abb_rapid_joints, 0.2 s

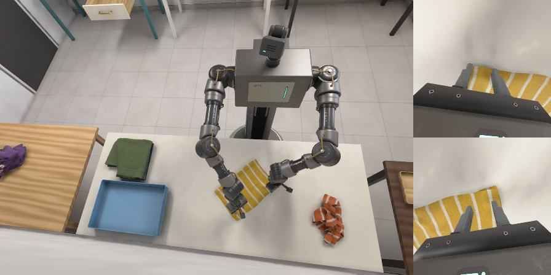R joints 84 8 -119 56 -49 7 -78, 666 -127 868, 17 13 -98, 66 -75 1, 43. L joints 83 2 -123 81 -60 -6 32, 516 80 833, 7 7 -99, 67 -74 -1, 43. Torso joints 822. Base. Camera 859 -123 2270, -41 -16 -90, -11 99 -12
T_ROB_R: MoveAbsJ [83.6,8.4,-119.0,56.2,-48.9,7.5,-77.6], vmax, fine, tool0;
T_ROB_R: g_MoveTo 42.9;
T_ROB_L: MoveAbsJ [83.3,1.9,-122.7,80.5,-60.0,-6.1,32.4], vmax, fine, tool0;
T_ROB_L: g_MoveTo 42.8;
Set_torso [821.7];
Set_base [0.0,0.0,0.0];

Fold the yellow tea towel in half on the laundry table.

T_ROB_R: MoveAbsJ [85.7,12.2,-116.9,68.6,-52.5,2.3,-72.0], vmax, fine, tool0;
T_ROB_L: MoveAbsJ [83.6,2.3,-122.3,80.8,-60.0,-5.5,32.1], vmax, fine, tool0;
Set_base [0.2,0.0,0.0];
